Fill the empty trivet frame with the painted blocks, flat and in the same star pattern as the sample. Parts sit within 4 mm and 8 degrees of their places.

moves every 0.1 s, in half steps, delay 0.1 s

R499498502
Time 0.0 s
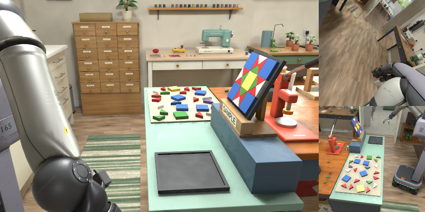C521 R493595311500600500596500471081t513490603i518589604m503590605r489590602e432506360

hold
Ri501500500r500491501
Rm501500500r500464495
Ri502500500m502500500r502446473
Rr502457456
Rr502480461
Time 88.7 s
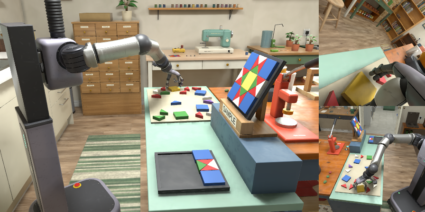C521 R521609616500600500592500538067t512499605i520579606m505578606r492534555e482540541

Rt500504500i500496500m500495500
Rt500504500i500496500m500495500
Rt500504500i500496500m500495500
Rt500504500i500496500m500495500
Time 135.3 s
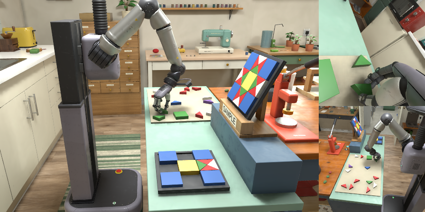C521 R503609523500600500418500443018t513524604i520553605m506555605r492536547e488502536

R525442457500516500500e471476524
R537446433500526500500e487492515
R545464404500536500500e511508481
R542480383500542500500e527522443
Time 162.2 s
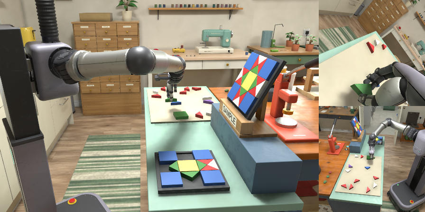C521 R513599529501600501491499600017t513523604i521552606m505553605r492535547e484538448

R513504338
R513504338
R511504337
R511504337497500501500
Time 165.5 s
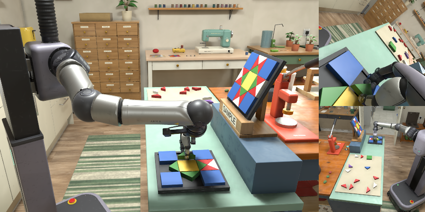C521 R520608425500600501494499600017t513523604i521552606m505554605r491536547e451562416

R498506503
hold
hold
R498500506t503512497m500495498
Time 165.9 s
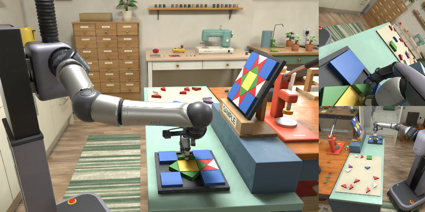C521 R520609424500600501494499600017t512523604i521552606m505554605r491536547e451562416

hold
hold
hold
Rt501510498i498494498m500496499
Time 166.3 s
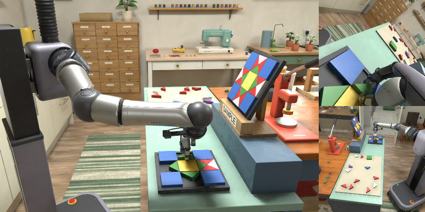C521 R520609425500600501494499600017t513523605i521552606m505554605r491536547e451562416

R497500505t500504499i499498499m500499499
Rt500499500i500501500m500501500
R497498505t500498500i500502500m500502500
R497492505t500497500i500503500m500503500
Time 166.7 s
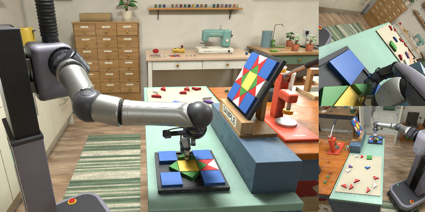C521 R520609425500600501494499600019t513522605i520553606m505554605r491536547e451562416

R498480506t500496500i500504500m500504500
R497466515499494502500t500493500i500510500m500508500r500499503
R498454528497486501500t500496500i500508500r500499504
R500452553498472499500m500504500r500499504
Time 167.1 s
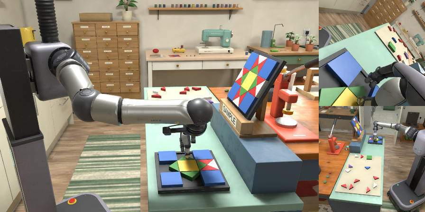C521 R520606425500600501493499600029t513517605i520558606m505559605r491536547e451561416

R500458580500460500500r501499505
R502474609500444500500
R500488629499432502500r500499504
R501498639499424502500
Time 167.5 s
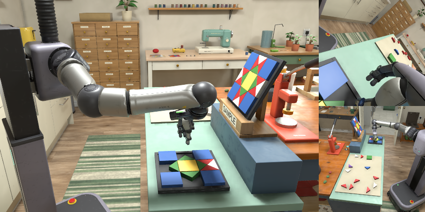C521 R520598439501600500468500595036t513515605i520564606m505563605r492534554e458556419

R500502641502424501500
R499502628502430501500
R498502611502440501500
R499502582500456500500
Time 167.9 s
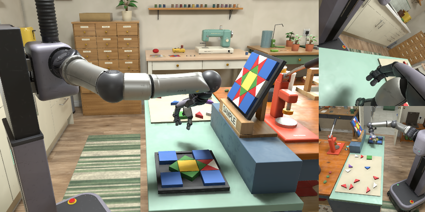C521 R520598462500600500430500572036t513515605i520564606m505563605r491534555e471548428

R500502556500472500500
R498502530500486500500
hold
hold
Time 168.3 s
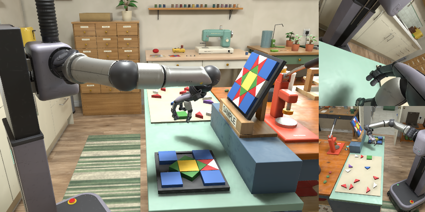C521 R520598470500600500419500559036t513515605i520564606m505563605r491534555e475545432

hold
B501501500
B505504505
B514509514
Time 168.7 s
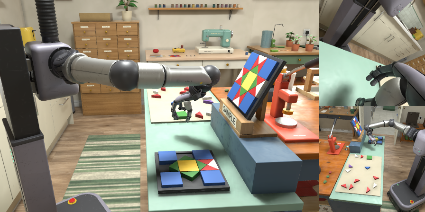C521 R520598472500600500419500559036t513515605i520564606m505563605r491534555e475545434

B525516523
B534523532
B541529540
B547533546
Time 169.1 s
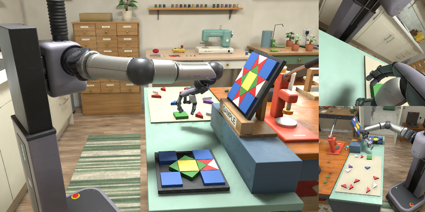C521 R528599495499600500415500552036t513515605i520564606m505563605r491534555e482545449

B550538552
B551541555
B552539553
B551536549
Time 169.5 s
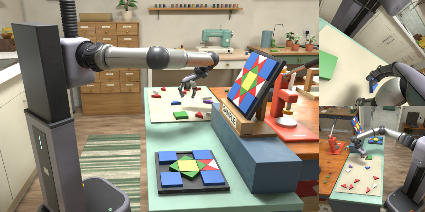C521 R534598544500600499408500539036t513515605i520564606m505563605r491534555e497545491

B546533545
B540529540
B534523533
B526517525
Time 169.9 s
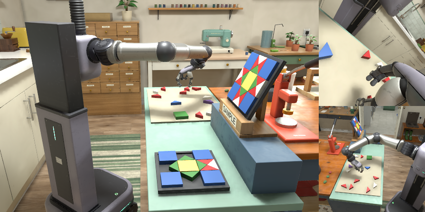C521 R533598586500600499404500526036t513515605i520564606m505563605r491534555e505545530

B517511516
hold
hold
hold
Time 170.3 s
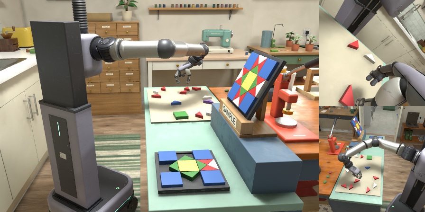C521 R533598597500600500403500523036t513515605i520564606m505563605r491534555e506546543

hold
hold
hold
hold
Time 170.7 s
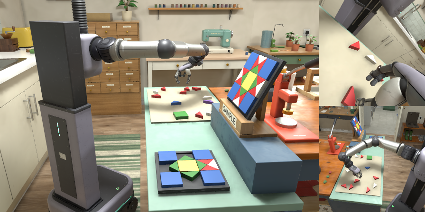C521 R533598597500600500403500523036t513515605i520564606m505563605r491534555e506546543

R503502509500494500500
R509504526500488500500
R520514553500476500500
R529526574500466500500
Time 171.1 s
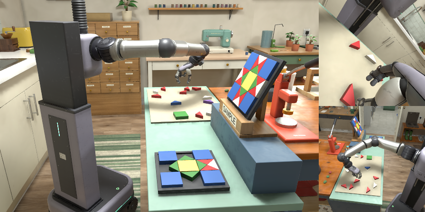C521 R534598600500600500402500518036t513515605i520564606m505563605r491534555e506545546

R533542582500462500500
R528552575501464498500
R518548551501474498500
R509536528
